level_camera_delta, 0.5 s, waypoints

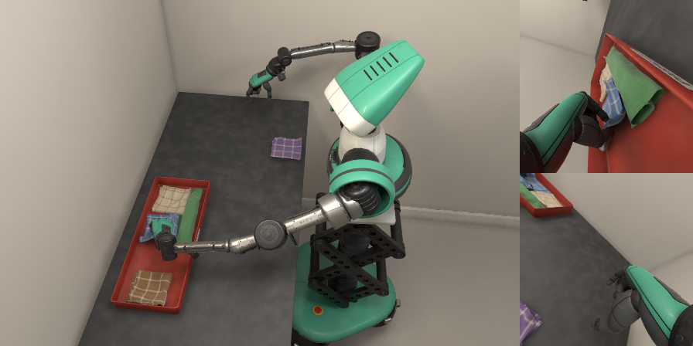R -8 1209 1543, 0 100 -1, -100 0 -5, 47, tips 15 4 124, 15 89 125, 6 43 74, -10 40 66, -21 39 59. L -369 1351 932, -53 82 22, -12 19 -97, 0, tips 15 -37 124, 16 -56 125, 7 -44 69, -10 -40 63, -21 -39 57. Base. Camera 2229, 0 74 68, 100 0 0

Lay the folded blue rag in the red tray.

R500500499500500500499t500500500i500500500m500500499r500500500l500500500 L499503493492500501512t500508500i499491500m500500504r500500503l500500503 B500500500
